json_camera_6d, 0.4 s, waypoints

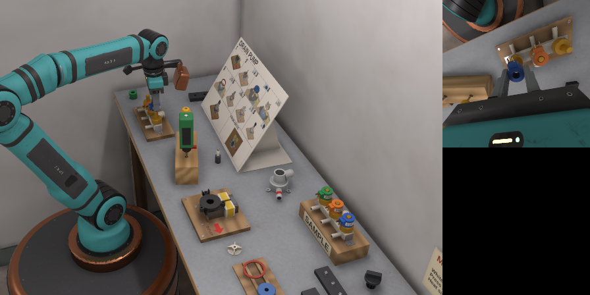R -224 -147 1844, -2 80 60, -24 -59 77, 31. Camera 1112, 2 -80 -60
{"arm": {"position": [-0.224, -0.147, 1.844], "rotation": [-0.971, 0.128, -0.202, -0.239, -0.586, 0.774], "gripper": 0.031}}

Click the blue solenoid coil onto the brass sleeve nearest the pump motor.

{"arm": {"position": [-0.224, -0.131, 1.856], "rotation": [-0.971, 0.129, -0.202, -0.239, -0.586, 0.775], "gripper": 0.000}}
